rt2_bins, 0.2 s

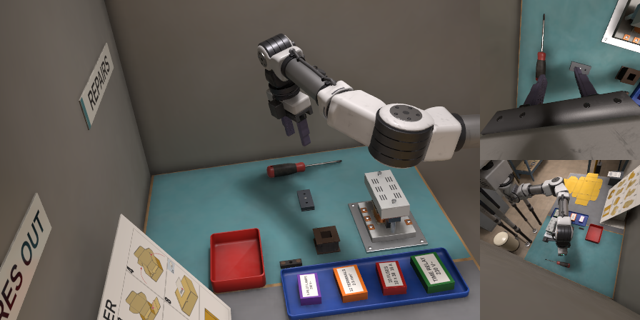R 725 -267 151, -15 -7 -99, -46 89 0, 54. Base. Camera 846 821 785, 2 -85 -53, -99 6 -13

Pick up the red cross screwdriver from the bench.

0 147 105 104 126 132 94 131 128 128 128
